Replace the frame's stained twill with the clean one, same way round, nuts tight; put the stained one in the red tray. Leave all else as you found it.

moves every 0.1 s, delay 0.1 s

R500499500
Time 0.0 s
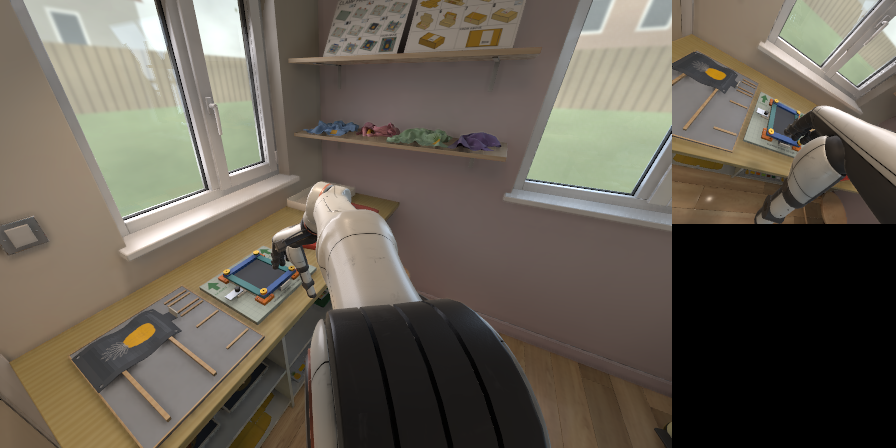C529 R469617390500600500432500574136t521485675i530648677m506649678r482650673l460647646e508536269

hold
Ri501500500m501500500r500485502l500497502
Ri503500500m502500500r501441491l502469509
Ri503500500m503500500r502416458l509424494
Rr503430424l510414454
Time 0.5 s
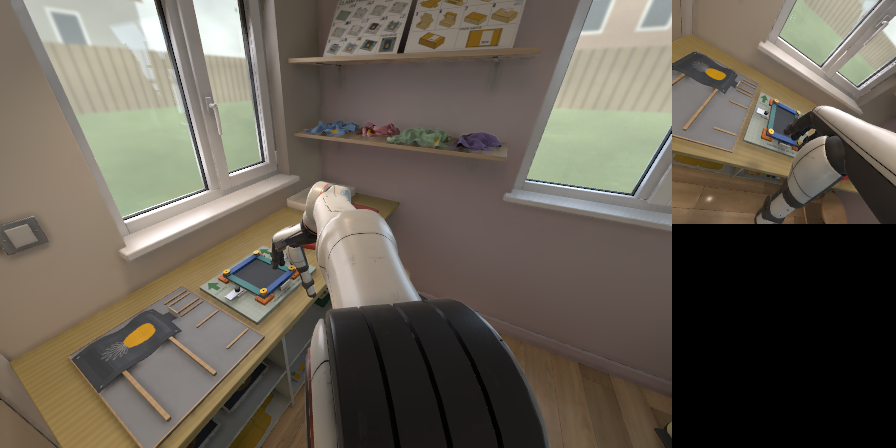C529 R469617390500600500432500574136t521485675i532648677m508649678r483588661l464609655e508535269

Rr501468434l506446436
Rr501495466l501486452
Ri501500500r501500492l500501478
Rr501500497l501500495
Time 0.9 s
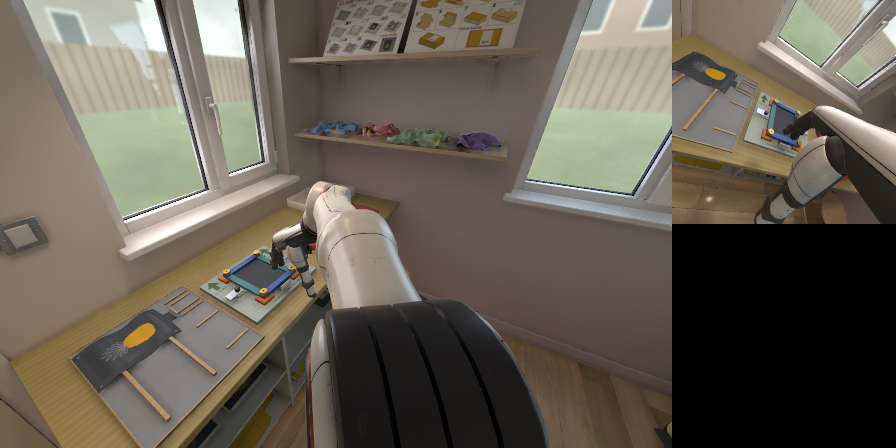C529 R469617390500600500432500574136t521484675i533648677m509649678r485557596l469555591e508536269

Rl501500497 B502497500
Rl501500498 B508490500
B515481500
R501501502l501501498 B522472500
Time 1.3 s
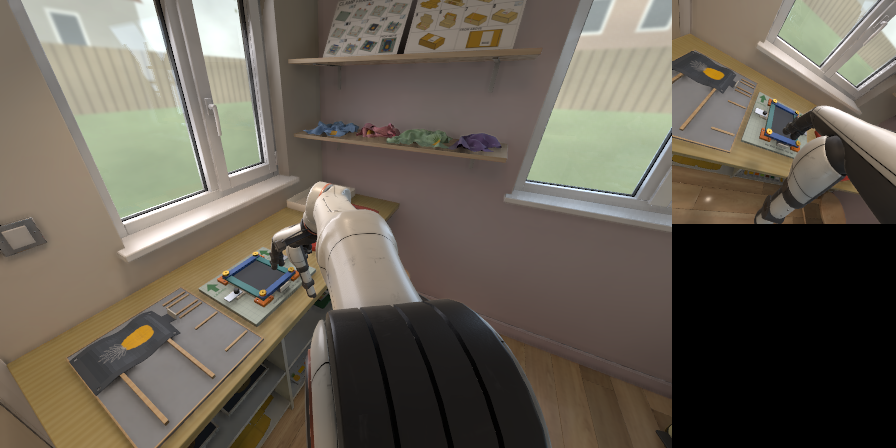C529 R469617390500600500432500574136t521484675i534648677m509649678r486557594l470555586e508535268

B529464500
B534458501
B537453501
B539450501
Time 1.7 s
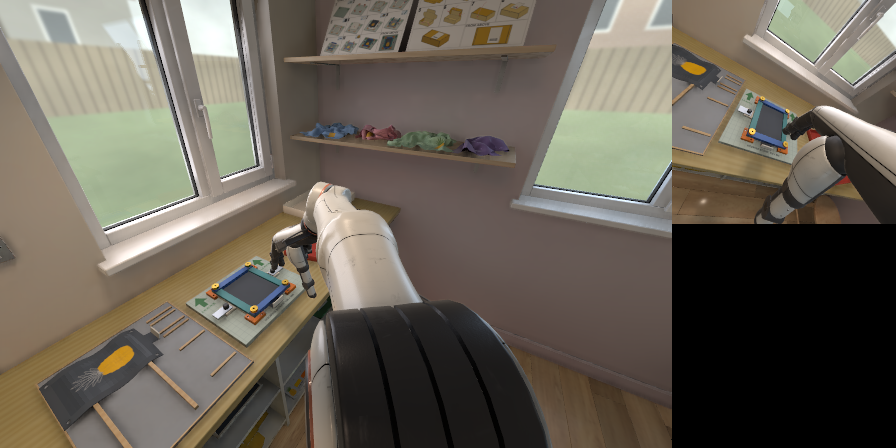C529 R469617390500600500432500574136t521484675i534648677m509649678r486557593l470556585e508536265

B539449500
B538451500
B536454500
B533459501
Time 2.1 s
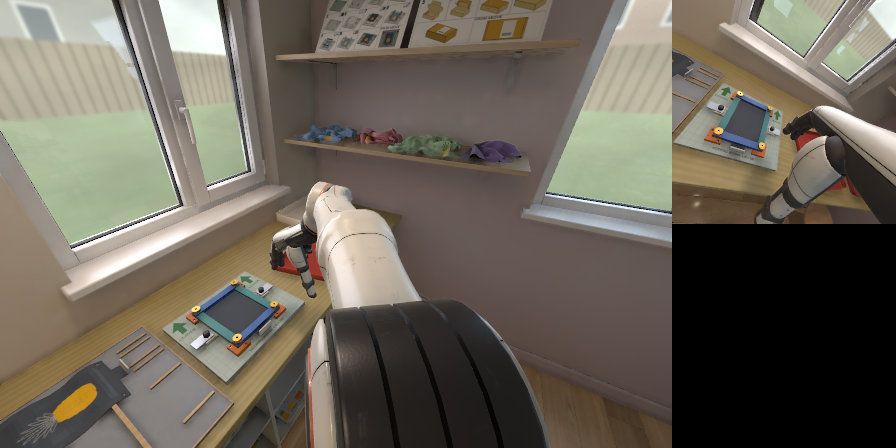C529 R469617390500600500432500574136t521484675i534648677m509649678r486557593l470556585e507536265

B528465501
B522472500
B515481500
B508490500
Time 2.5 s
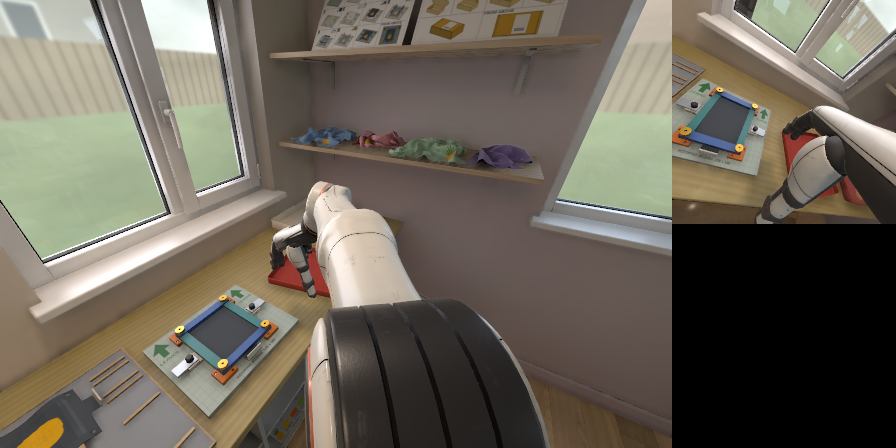C529 R469617390500600500432500574136t521484675i534648677m509649678r486557593l470556585e508536268

hold
hold
hold
hold
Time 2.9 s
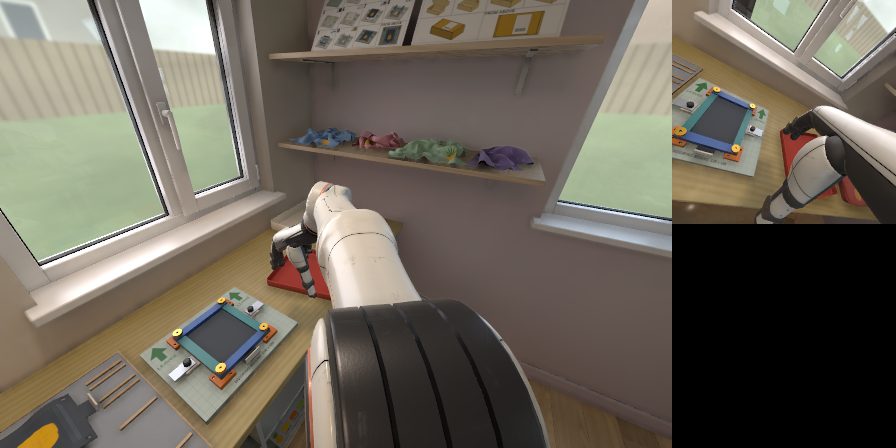C529 R469617390500600500432500574136t521484675i534648677m509649678r486557593l470556585e508536269

R500500500500501500500i500499501
R496499499500505500500t500506501i500491501m500494500
R491499498500510500500t500511501i500486501m500488500
R487500497500514500500t500512501i500488500m500488500
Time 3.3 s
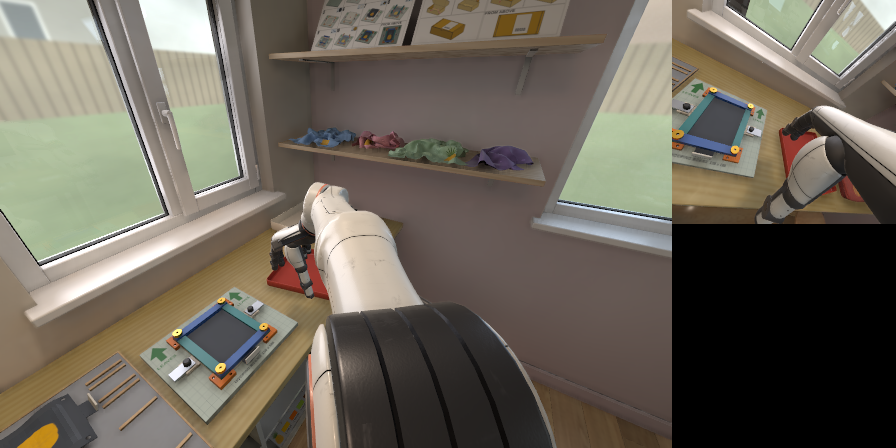C529 R467617390500600500438500579129t521491676i534638679m509643678r486557593l470556585e509536267

R485501497500517500500t500513500i500490499m500488500
R484501497500518500500t500512500i500489500m500488500
R483503498501518500500t500512500i500488500m500488500
R483507498501517500500t500513500i500487500m500488500
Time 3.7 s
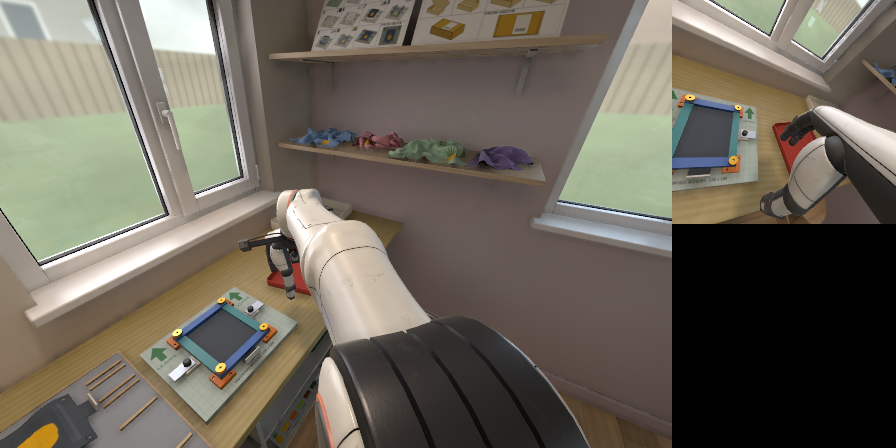C529 R461618389500600499461500592098t521506677i534624678m509627678r486557593l470556585e511536265

R483510497500518500500t500512500i500488500m500488500
R483513497500518500500t500511500i500488500m500488500
R483515497500518500500t500510500i500488500m500488500
R484516497500518500500t500510500i500488500m500488500
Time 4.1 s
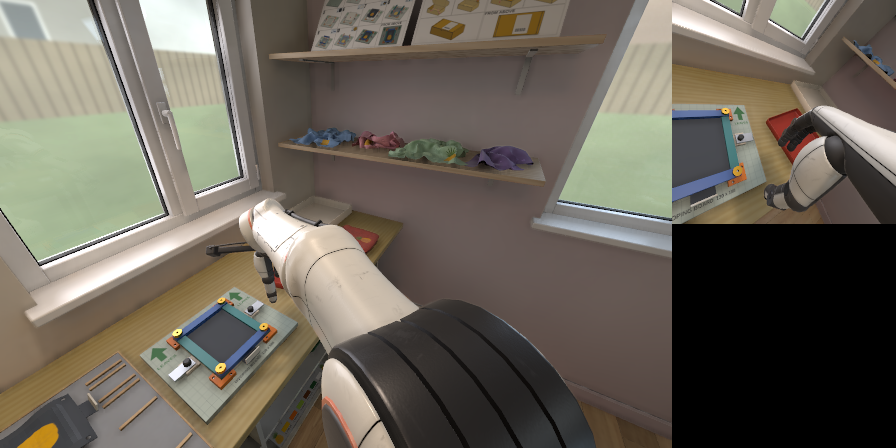C529 R453623388500600499488500599068t521520677i534608678m509612678r486557593l470556585e511536268

R484517498500518500500t500509500i500488500m500488500
R484517498500518499500t500509500i500495500m500488500
R485516498500517499500t500510500i500495500m500495500
R488513498501513500500t500499500i500499500
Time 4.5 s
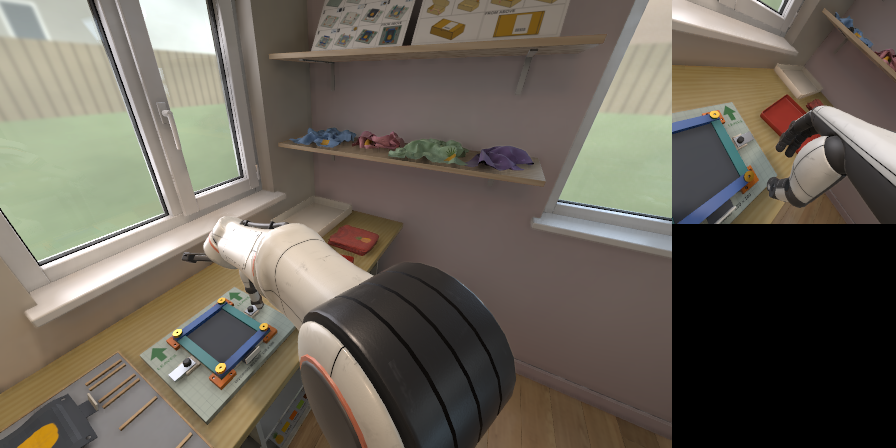C529 R447630387500600500512500599047t521530677i534598678m509598678r486557593l470556585e508535274

R491510498500510500500t500508498i499493499m500495498r500501499l500500498
R496505499500506500500t500501500i500499500m500498500r500501500l500500499
R499501500t500505499i500498499m500498499
Rt501515497i499494498m500494498r500500497l500500498
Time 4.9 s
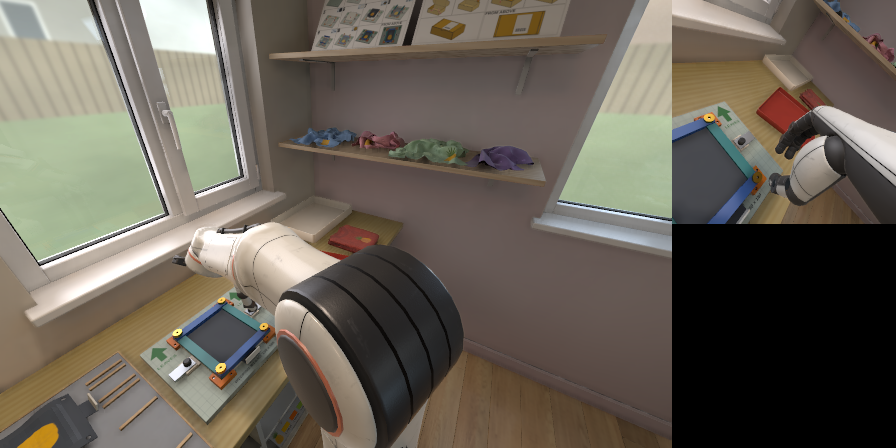C529 R444634387500600500525499597038t522536676i533594678m509595677r486557593l470556584e504535280

Rt500499500i500501500m500501500r500500501l500500501
Rt500505499i500498500m500497500r500500499l501500499
Rt499493502i501505502m500504502r500500502l501500502
hold
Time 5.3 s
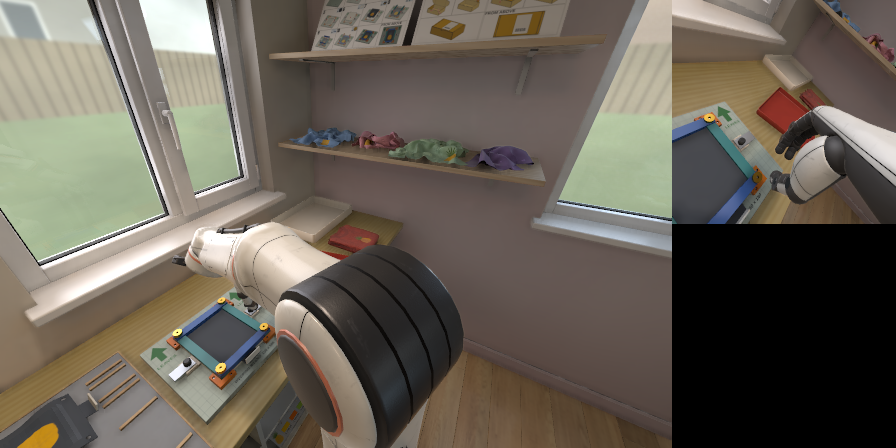C529 R444634387500600500525500597030t522541675i533592677m509593677r486557592l470556583e504535280

R501499499
hold
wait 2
R500501500
R501508500e500509500
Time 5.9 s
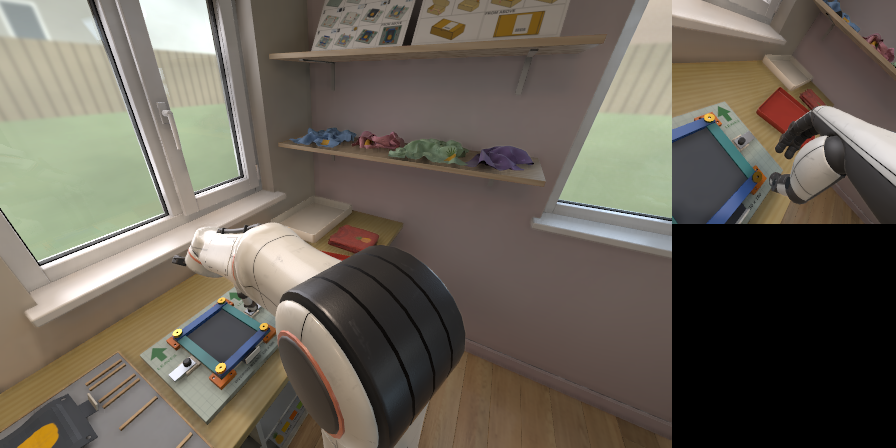C529 R444633387500600500525500597037t521537676i534596678m509596678r486557594l470556585e504535280

R501517500e501518500
R501523499e500522500
R500524500e499521501
R500523500e499521501
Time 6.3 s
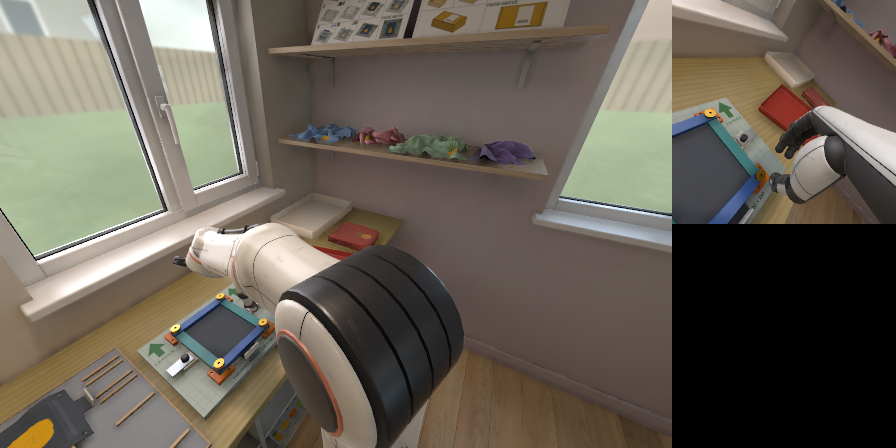C529 R444634387500600500525500597037t521537676i534596678m509596678r486557594l470556585e504535280

R501521500e500521500
R501516499e501521498
R501509499e502516498
hold
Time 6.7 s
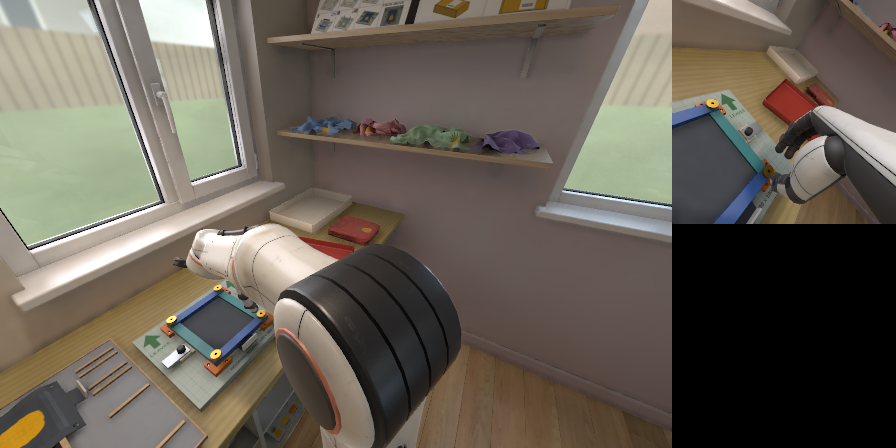C529 R444634386500600500525500597037t521537676i534596678m509596678r486557594l470556585e504536279

hold
hold
hold
R500501500i500498500
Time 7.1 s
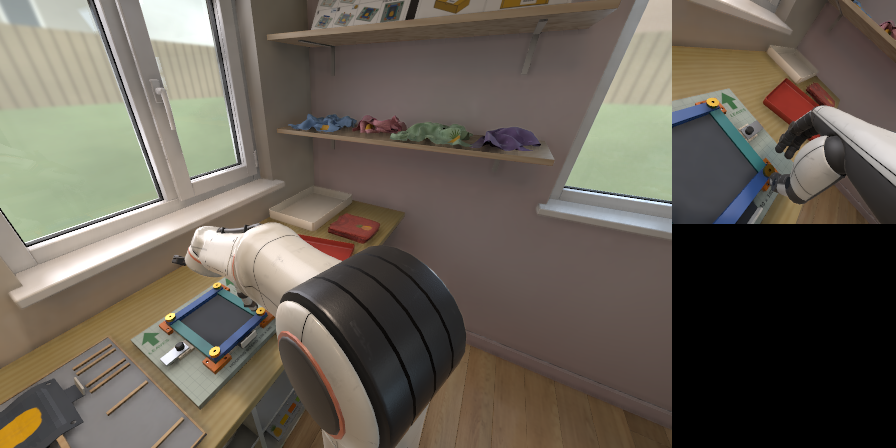C529 R444633387500600500525500597037t521537676i534596678m509596678r486557594l470556585e504535279

R499509498t500502500m500499500
R498516497499499501500t501508499i499495499m500496499r500500498l500500498
R499518497t500502500i500498500m500499500r499500500l500499500
R500515498500500500500i500501500m500499500r500500501l500500501
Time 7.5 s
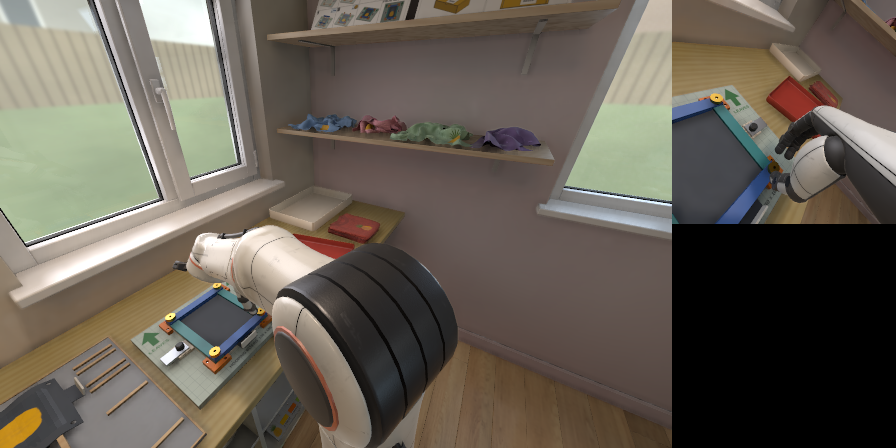C529 R443639386500600499524501597029t522542676i533592678m509593677r486557593l470555584e503535281

R500509499r500500501l500500501
Ri500501500
hold
hold
R501501499
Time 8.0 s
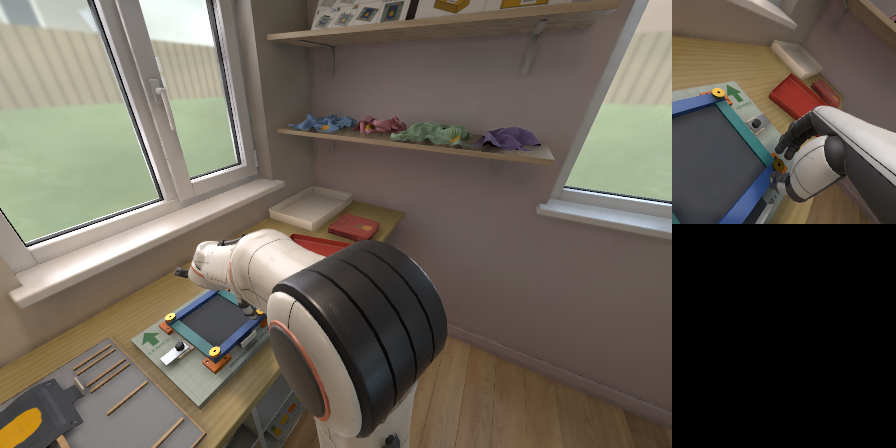C529 R443641386500600500524500597033t521540676i534593678m509594678r486557594l469555585e502536282

R501503499
R501505500
R501505500
R501505500
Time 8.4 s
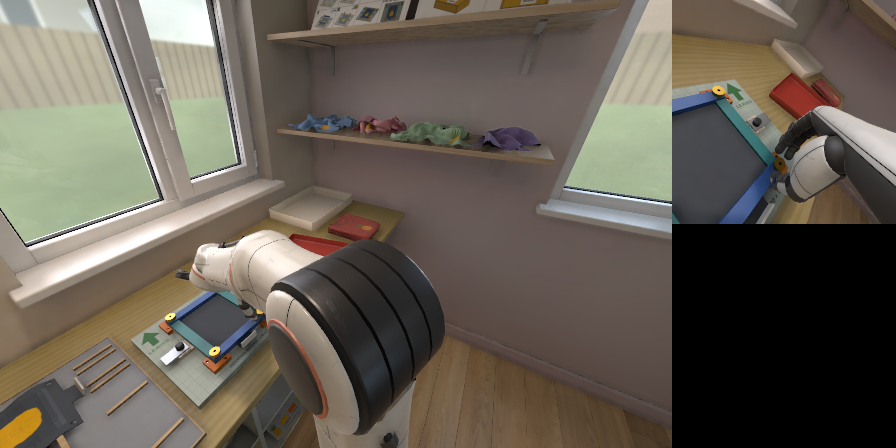C529 R443643385500600500524500597033t521540676i534593678m509594678r486557594l469555585e502536282

R501505500
R501504500
R501499499
hold
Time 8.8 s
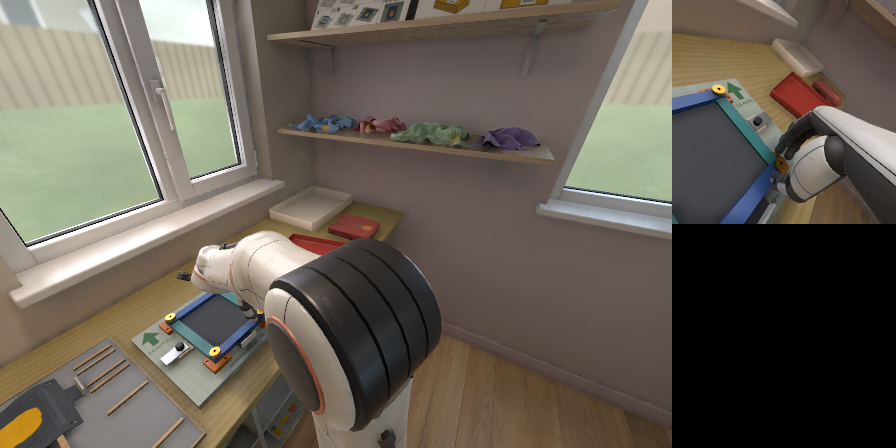C529 R443644385500600499524501597033t521540676i534593678m509594678r486557594l469555585e502536282

hold
R500500500
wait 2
R501500500t500505500i500494500m500495500
R502500501t500510500i500489500m500489500
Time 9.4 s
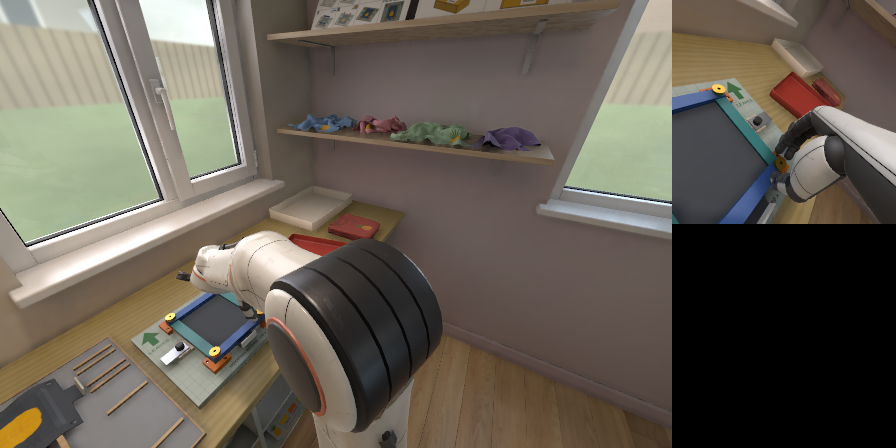C529 R443644385500600500524500597033t521540676i534593678m509594678r486557594l469555585e502536282

Rt501503500i500498500m500499500
Rt501510497i499496498m500496498r500500497l501500497
R501500500t502517495i499493497m500494497r500500496l501501496
R501499500500498500500t502522493i499489496m500490496r500500496
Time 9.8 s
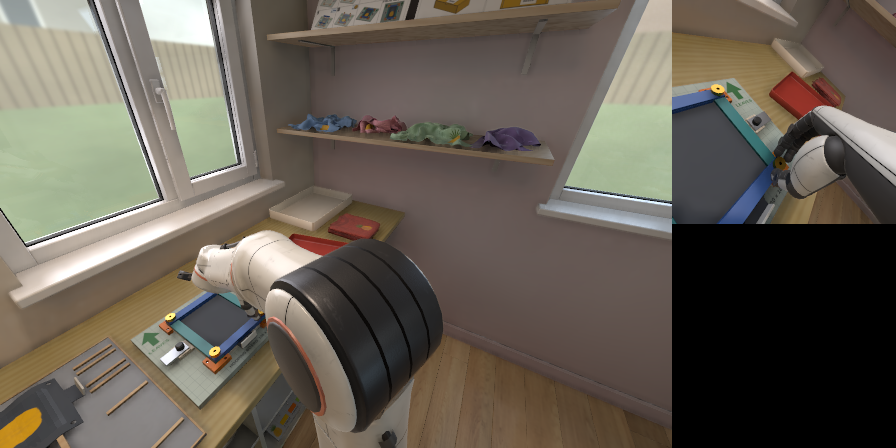C529 R444644386500600499524501597019t522547676i533587677m509587677r486557592l470556583e502536282

R501499500500492500500t501513497i499492498m500495499r500500496l501501496
R501499500500485500500t501512497r500500496
R501499500501481501500r500501496l501501497
R501499500501481501500t501515496i498491498m500494498r500501496l500501497
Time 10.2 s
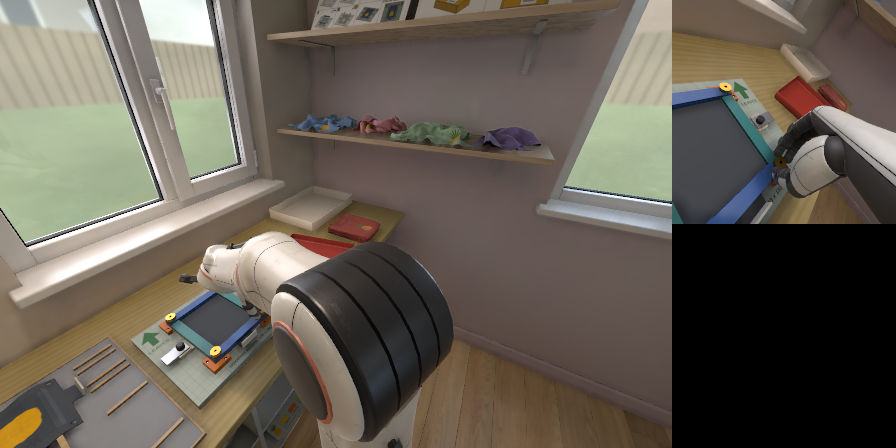C529 R444644386500600499512501599016t522548676i534586678m509586677r486557588l470557579e503535281

R500499500500481500500t501517494i498491497m500494497r500501496l500501497
R500499500500481500500t501519494i498490497m500493497r500501496l500501497
R501500500500481501500t501520493i498488496m499491496r499501496l500501497
R501499500500481501500r499501497l500501497
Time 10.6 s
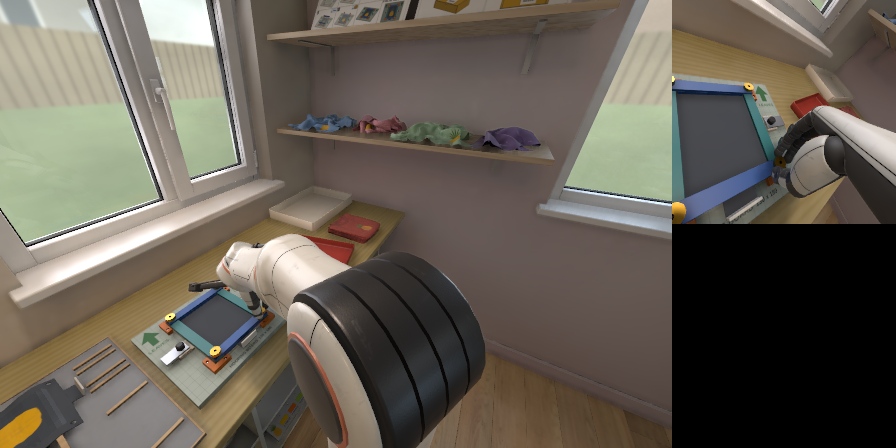C529 R444644386501600500483501599016t522549676i533586678m509585677r486558583l470558575e506535277

R501499500500482501500
R501499500500483501500t502520494r500502499
R501499500500484501500
R501500500500485501500
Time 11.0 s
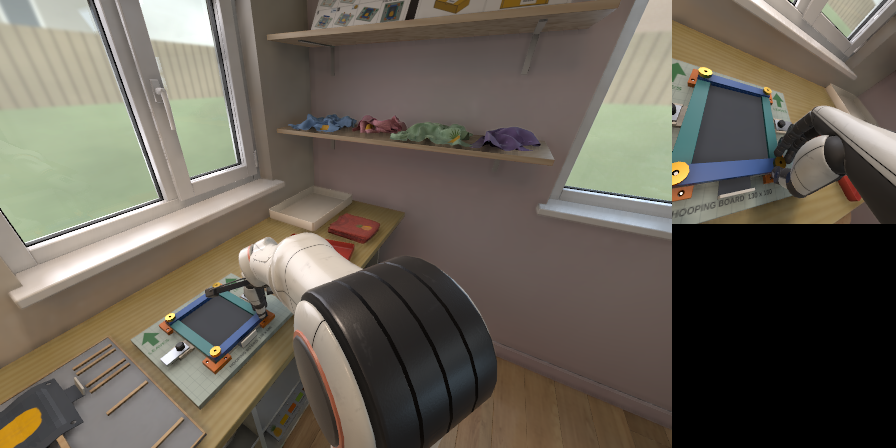C529 R444644386501600500453501588015t522549676i533586678m508585677r486560580l469559572e507535277

R501500500500484500500
R501500500500483500500
R501500500499482501500
R501500500499481501500
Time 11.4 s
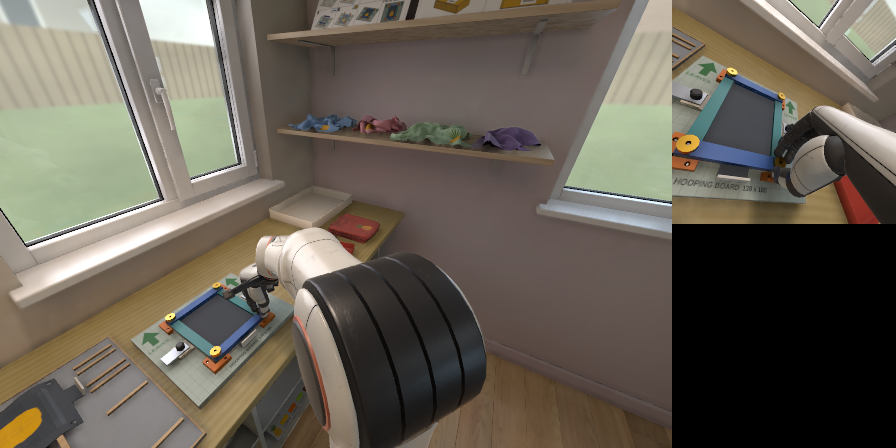C529 R444644386501600500433500574015t522549676i533586678m508585677r486560580l469559572e506535280

R500500500499483501500
R500499500499490501500
hold
R500500499500499500500
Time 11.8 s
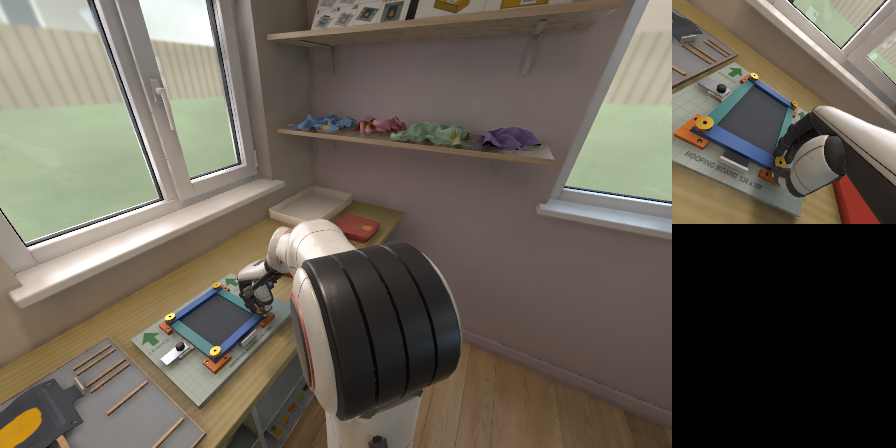C529 R444644386500600500419500559015t522549676i533586678m508585677r486560580l469559572e505536283

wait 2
Rt500514496i499492498m500494498
Rt500504499i500498499m500498499
Rt500499500i500501500m500501500
Rt500499500i500501500m500501500
Rt500498500i500502500m500502500
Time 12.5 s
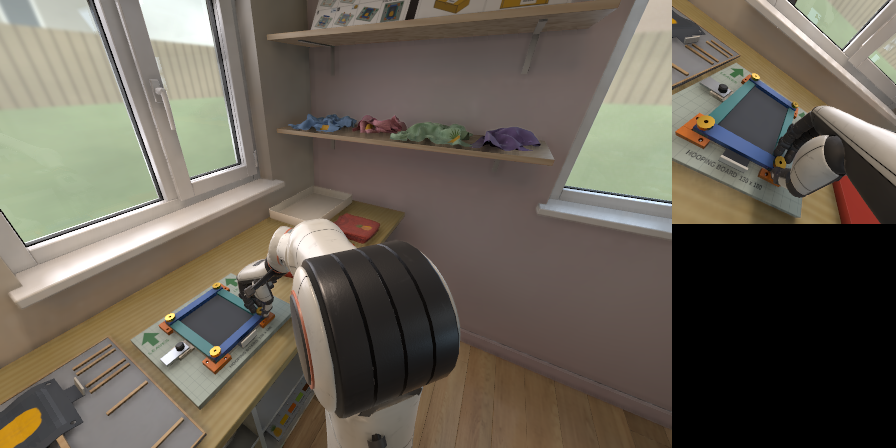C529 R444644386500600500419500559019t522547676i534587678m508586677r486560580l469559572e505536283

Rt500498500i500502500m500502500
Rt500496500i500504500m500504500
hold
Rr500498503l500499502
Rt500498500m500501500r500497509l501497508
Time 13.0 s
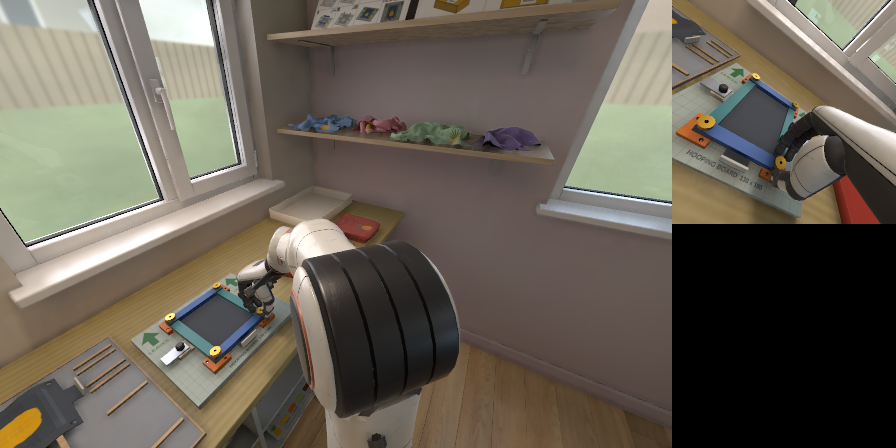C529 R444644386500600500419500559027t522543676i534592678m508590677r486560580l469559573e505536283

R500499501m501501501r500500507l500499506
R496499503m501501501r500499504l500499503
R494498506r500500503l501498504
R496499511m500501500
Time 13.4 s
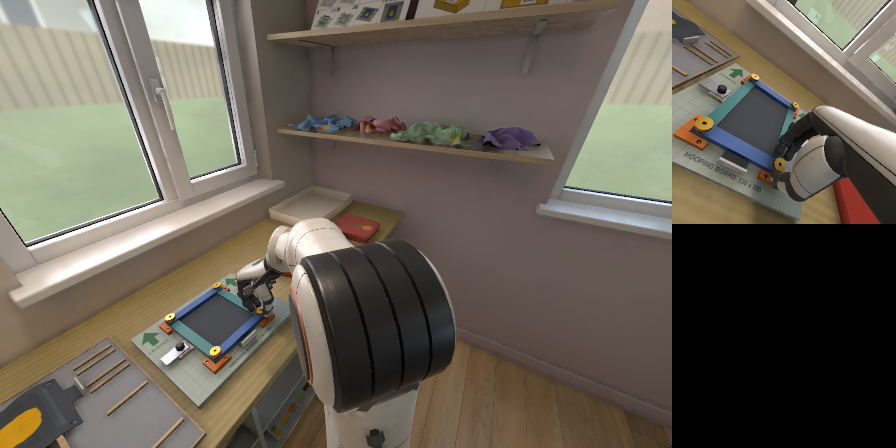C529 R442644387500600500419500559031t522539677i534592678m509592678r486558588l469556579e504536285

R499499515r500500503l501499504
R497499517r500500503
R492499515t498506499r500500503l500501502
R486499509t499507499r500499502
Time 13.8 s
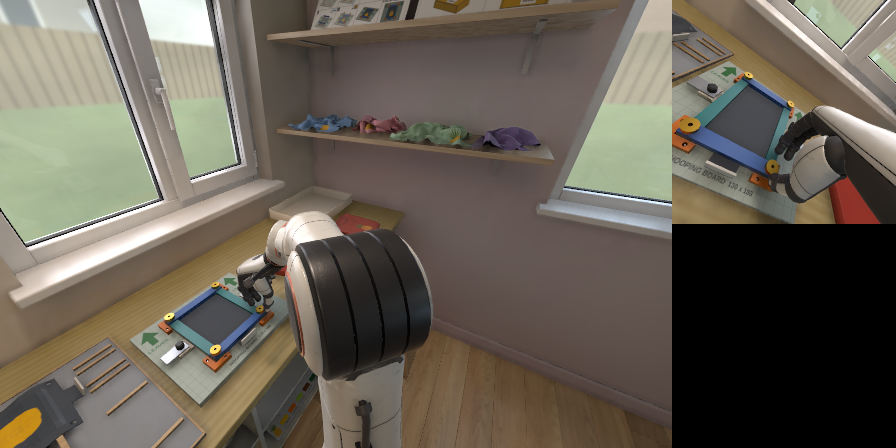C529 R441644393501600499419501559035t521536677i534592678m509592678r486558592l470555583e502536289

R483499503t500508499
R484500496
R487499491
R492498486t503505499
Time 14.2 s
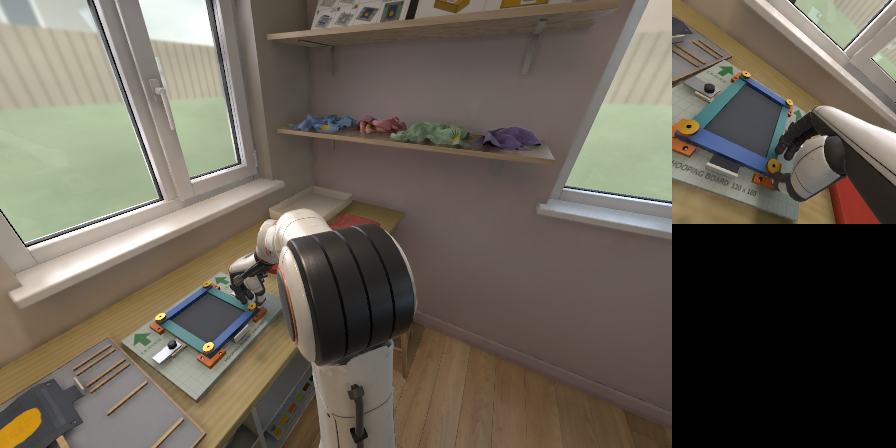C529 R434644393501600500419501559030t518541677i534592678m509592678r486557593l469556584e500537292

R497498483t504504499
R503499483t505503500
R508499486
R513500490t500498501
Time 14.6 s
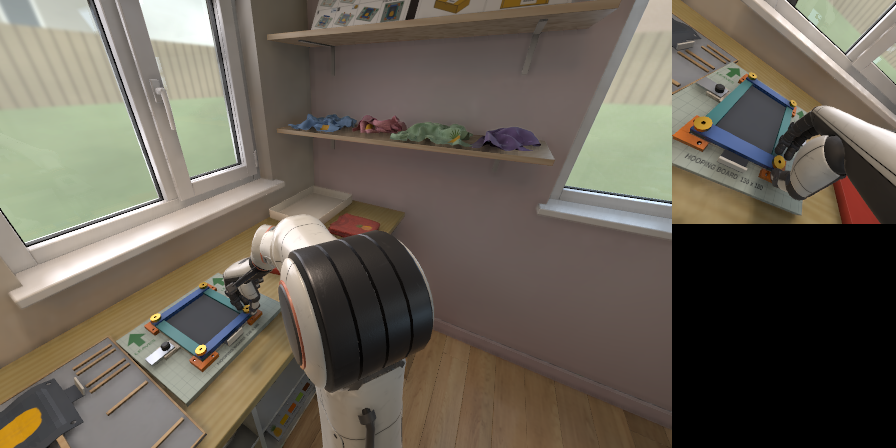C529 R434643387500600500419500559026t522545676i534592678m509592678r486557593l469556584e502536288

R516500496t499496501
R517500503m500498499
R516500509t499498500m500497499
R511500513i499497499
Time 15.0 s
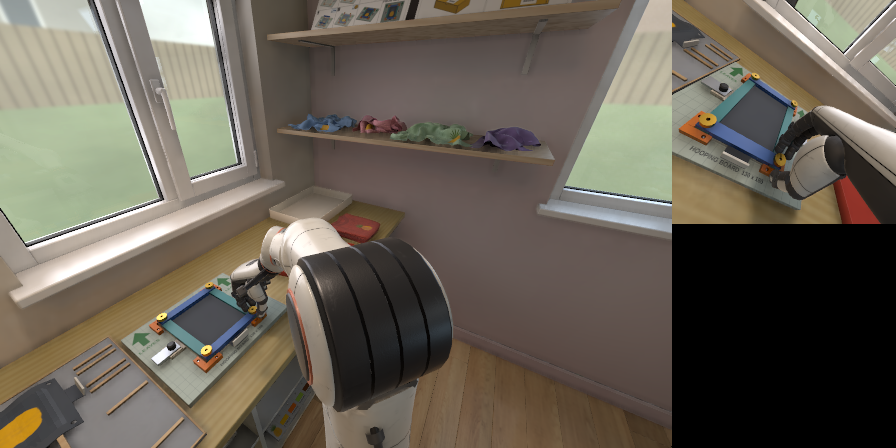C529 R440643386500600500419500559031t522541677i534594679m509593678r486557593l469556584e504536284

R505500516i499496499m500499500
R498500517
R492500513i500499500m500501500
R487499508i500501500r500500501
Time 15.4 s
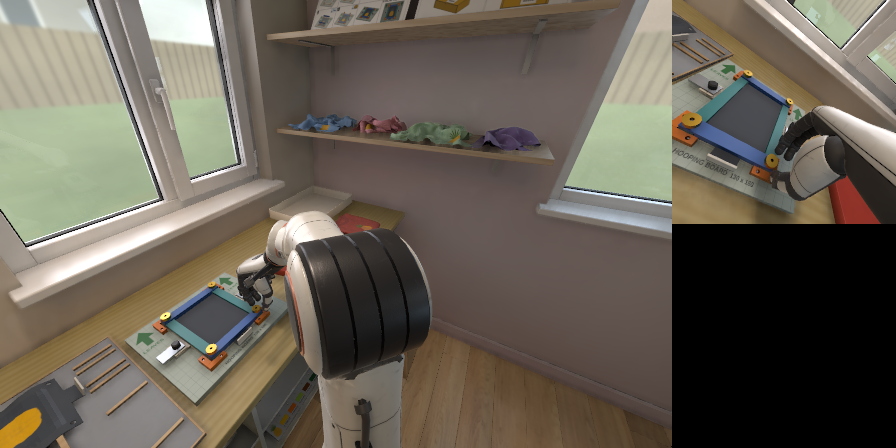C529 R440644394500600499419501558029t522541677i533591678m509592678r486557593l469556584e502537291

R485498503
R485499496
R486499490
R490499485t504505499
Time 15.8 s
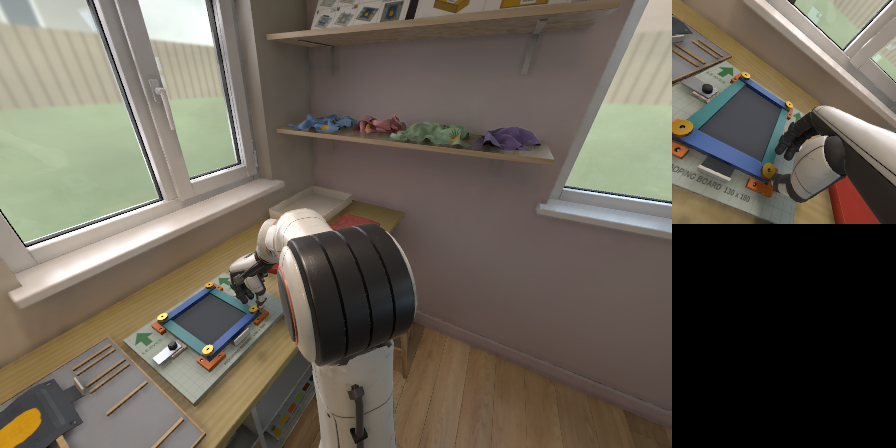C529 R434644393501600499419501558032t519539677i533592678m509592678r486557594l469556584e500537292

R497499483t503503499
R504499484t503502499
R508499486t504501500
R513499490t503501500
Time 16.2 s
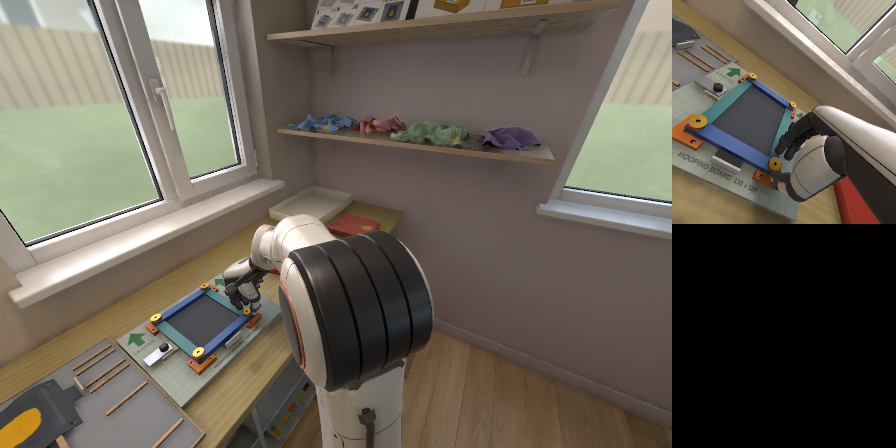C529 R435643386500600500419500559029t522542676i533592678m509592678r486557594l469556584e503536286

R517499496t500499500
R517499503t499499500i500499500
R515500507
R509500506i499494499
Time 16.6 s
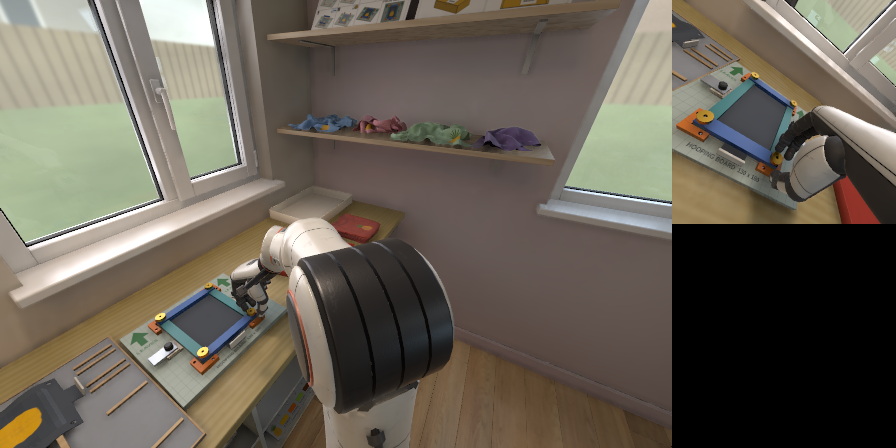C529 R441643387500600500419500559031t522541676i534595679m509592678r486557594l469556584e504536284

R504500502
Ri499494499
hold
Ri499493499
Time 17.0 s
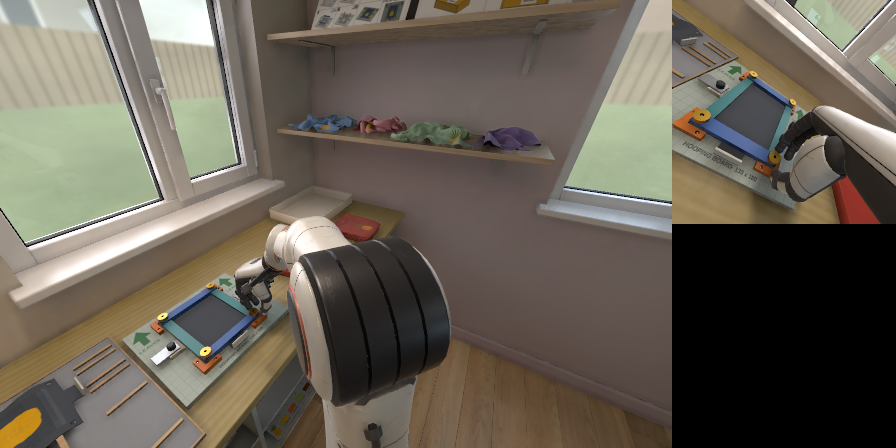C529 R441643387500600500419500559031t522541676i534595679m509592678r486557594l469556584e504536285

hold
hold
R501499499i499493498
R501491499i499493498
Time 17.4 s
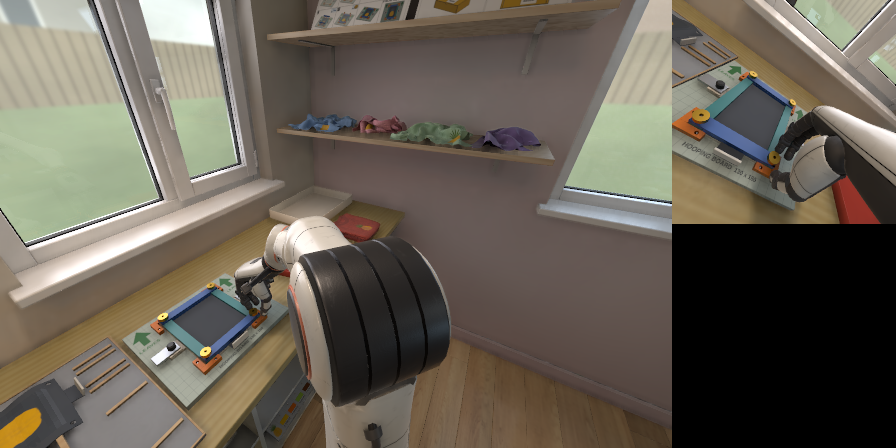C529 R441643387500600500419500559030t522541676i534593679m509592678r486557594l469556584e504536285

R500484498
R493489495
R487501493i500503500
R490510495i501505501
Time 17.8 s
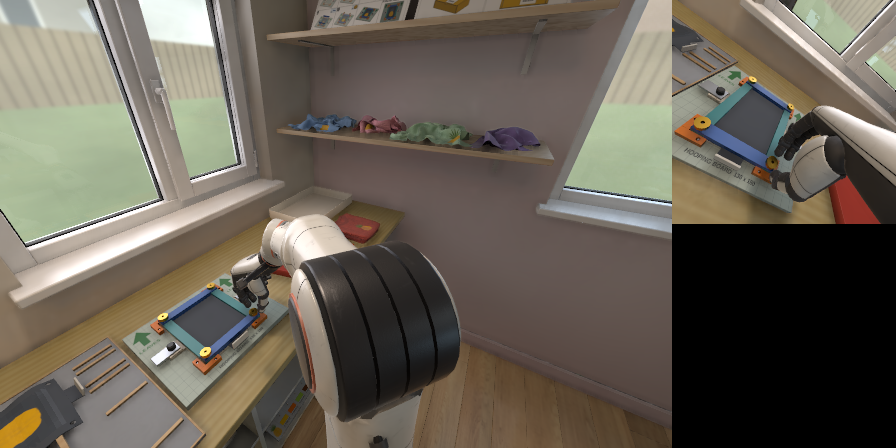C529 R438640386500600500419500559028t522541676i533587677m509592678r486557594l469556584e504536283

R497513498
R500509500
R501503500
hold
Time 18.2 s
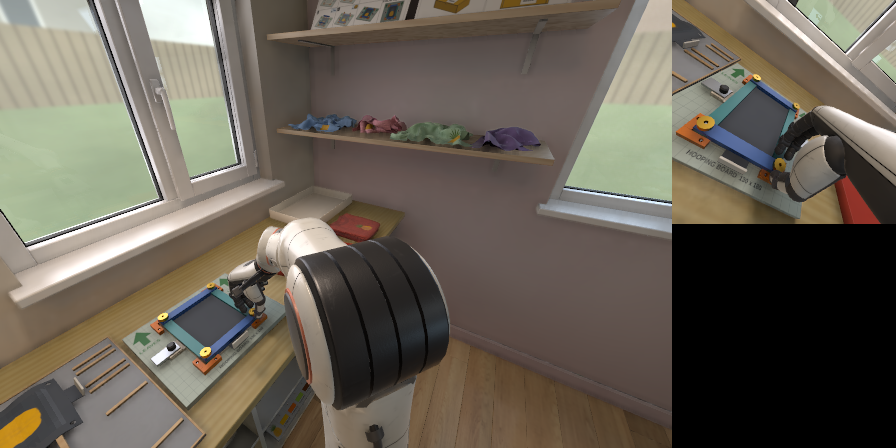C529 R438644385500600500419500559030t522541676i534592678m509592678r486557594l469556584e504536285

hold
R501500499t499502500i500498500m500498500
R501501498t499507500i500492500m500492500
Rt500501500i500499500m500501500
Rt501507499i499497499m500497499r500501498l501500499
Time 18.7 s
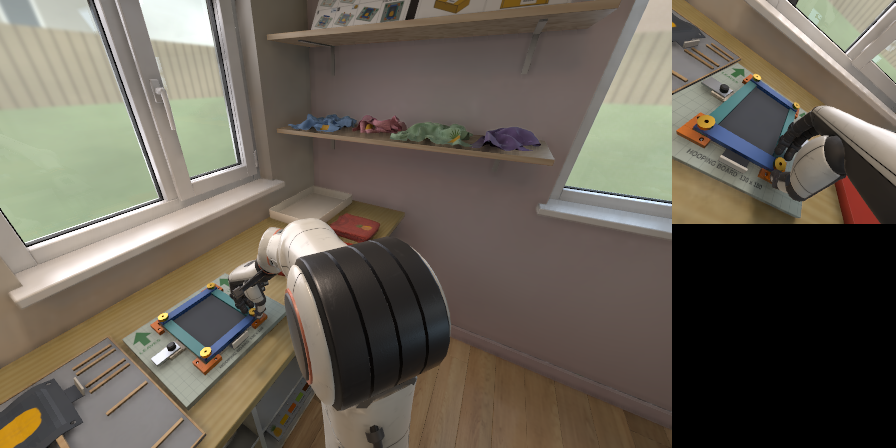C529 R438644385500600500419500559022t521545676i534587678m509588678r486557594l469556584e504536284

Rt502514496i499495498m500495498r500500496l501500496
Rt502524493i498489497m499489496r500500496
Rt502522493i498489497m499490496r500500496l501501496
R501499500t502523492i498489496m499489495r500500496l501501496
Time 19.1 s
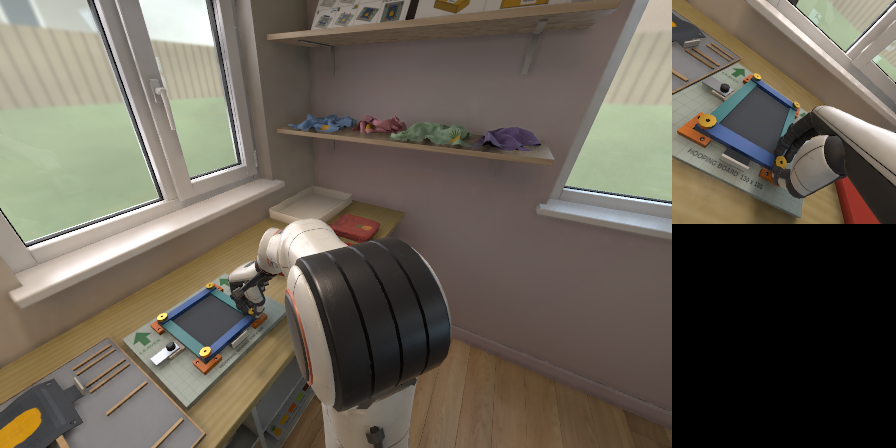C529 R438644385500600500419500559016t522549675i533586677m509587677r486557590l470556581e504536284

R505499500i498488496m500489496r499500496
R509499500r499501496l500501497
R512499501r500501496l500501497
R513499501i498487496r500501496l500501497
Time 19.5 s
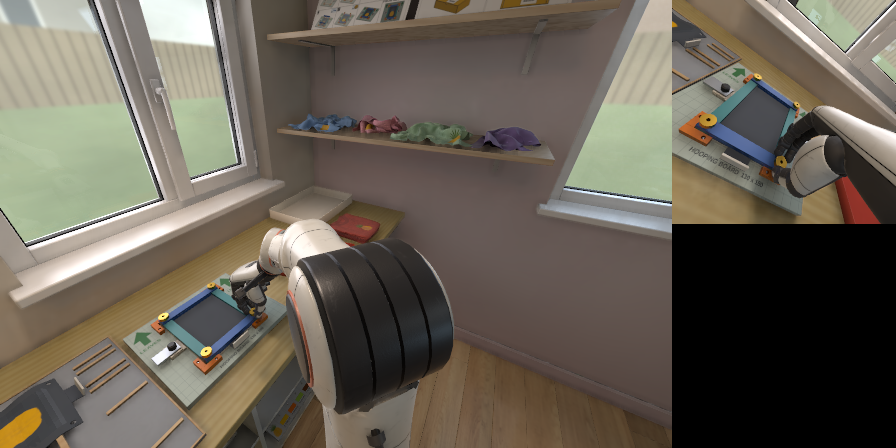C529 R440644385500600500419500559015t522550675i533586677m509587677r486557585l470557576e504536283

R513499501
R512500500m499488495r499501497l500501498
R506500500
R501499500
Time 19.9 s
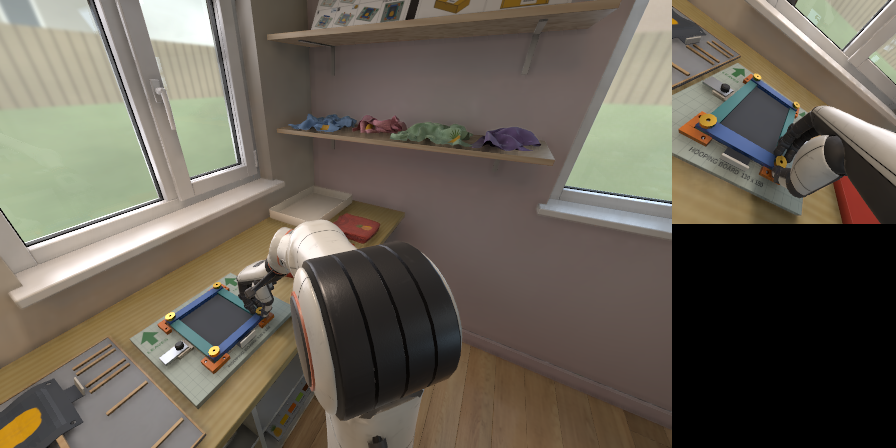C529 R444644385500600500419500559015t522550675i534586677m508586677r486558581l469559573e505536283

R499499500r500502499l500501499
hold
hold
Rt501517495i498491497m500492497r500501499
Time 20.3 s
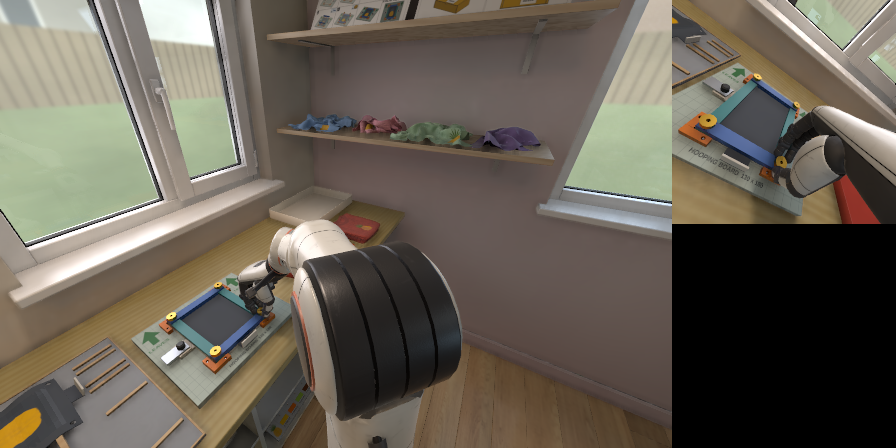C529 R444644385500600500419500559016t521549676i533585677m508586677r486560580l469560572e505536283

Rt500506498i499497499m500497499r499500500
Rt500499500i500501500m500501500r500499500
Rt500499500i500501500m500501500
Rt500499500i500502500m500502500
Rt500499500i500502500m500502500
Rt500498500i500503500m500503500
hold
Rt500498500m500501500r500500502l500499502
